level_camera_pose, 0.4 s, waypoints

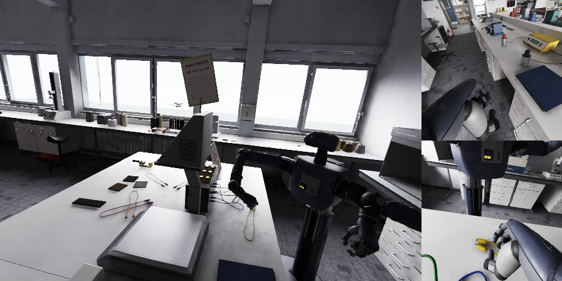R 323 711 1066, 19 88 43, 91 0 -40, 7, tips 18 32 107, 18 63 108, 7 44 74, -10 40 66, -22 39 60. L 563 540 557, -45 88 17, 17 -10 98, 7, tips 17 -31 106, 18 -63 108, 7 -44 74, -10 -40 66, -21 -39 60. Base. Camera 761, 2 25 97, 100 -7 0
R581678516519588543591500460007t500500500i500500500m500500500r500500500l500500500 L641635389455588517517490598007t500500500i500500500m500500500r500500500l500500500 B500500500

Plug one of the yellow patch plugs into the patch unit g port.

R579679519513588546588511455033t497482505i497519506 L641635389455588517517490598008
